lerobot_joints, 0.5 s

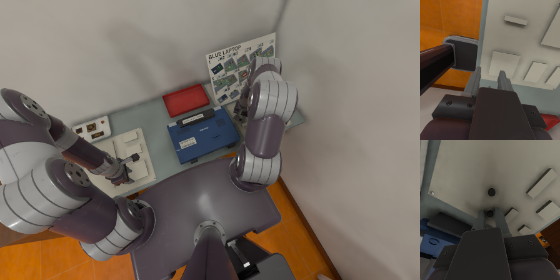R joints 31 45 55 59 0 20 14, 393 -392 16, 0 0 -100, -71 -70 0, 24. L joints 15 27 42 119 1 -8 74, 284 249 102, 0 0 -100, 100 0 0, 40. Torso joints 814. Base. Camera -3 -24 862, 37 -16 -91, -40 -92 0
{"right_j1.pos": 31.3, "right_j2.pos": 45.4, "right_j3.pos": 54.9, "right_j4.pos": 59.4, "right_j5.pos": -0.1, "right_j6.pos": 20.3, "right_j7.pos": 14.0, "right_grip.pos": 26, "left_j1.pos": 15.2, "left_j2.pos": 27.2, "left_j3.pos": 41.9, "left_j4.pos": 118.6, "left_j5.pos": 1.0, "left_j6.pos": -7.6, "left_j7.pos": 73.7, "left_grip.pos": 43, "t1.pos": 813.9, "forward.pos": 0.0, "left.pos": 0.0, "turn_left.pos": 0.0}

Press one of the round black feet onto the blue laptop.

{"right_j1.pos": 31.4, "right_j2.pos": 40.9, "right_j3.pos": 55.3, "right_j4.pos": 62.5, "right_j5.pos": -0.1, "right_j6.pos": 21.4, "right_j7.pos": 14.0, "right_grip.pos": 7, "left_j1.pos": 15.3, "left_j2.pos": 27.2, "left_j3.pos": 41.9, "left_j4.pos": 118.7, "left_j5.pos": 0.9, "left_j6.pos": -7.6, "left_j7.pos": 73.7, "left_grip.pos": 43, "t1.pos": 814.0, "forward.pos": -0.2, "left.pos": 0.0, "turn_left.pos": 0.0}
